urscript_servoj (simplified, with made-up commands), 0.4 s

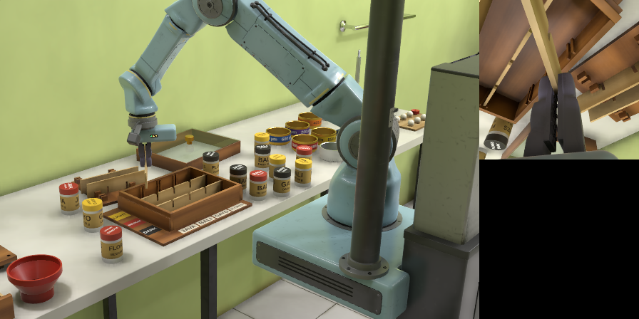R joints -26 45 -16 95 4 51 29, 582 147 879, -4 0 -100, 65 76 -3, 3. Torso joints 517. Base. Camera -591 1124 1453, 62 -70 -35, -74 -67 1
servoj([-0.4512, 0.7894, -0.2764, 1.6652, 0.0641, 0.8959, 0.5049])
rq_move(246)
set_torso([0.517])
set_base([0.000, 0.000, 0.0000])

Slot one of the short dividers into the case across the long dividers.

servoj([-0.4123, 0.7429, -0.1894, 1.7472, -0.0092, 0.8438, 0.2856])
rq_move(255)
set_base([0.000, 0.000, -0.0001])
